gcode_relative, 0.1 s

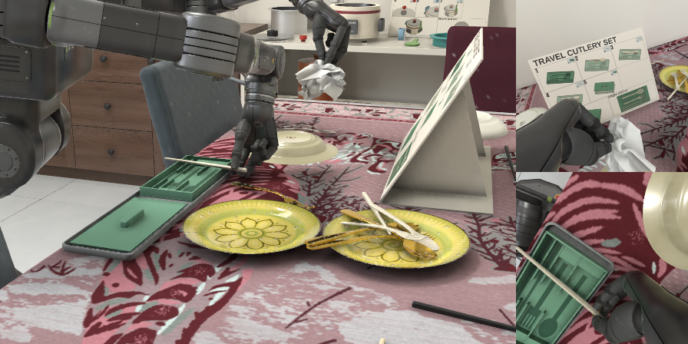R 395 -35 780, -31 -81 -50, 18 46 -87, 1, tips 15 38 124, 23 55 125, 6 55 125, -10 42 56, -22 41 51. L 579 155 954, -13 -41 -90, -95 30 0, 0, tips 15 -41 125, 24 -50 126, 3 -46 125, -10 -43 56, -22 -42 51. Base. Camera 479 -1302 1197, -3 95 -32, 100 3 -1

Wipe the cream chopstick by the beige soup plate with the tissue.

T1 G91 G1 X-0.6 Y-0.2 Z-1.2 A0.0 B0.0 C0.0 S0.0
T1 M100 (thumb) -1.6 -0.5 1.0
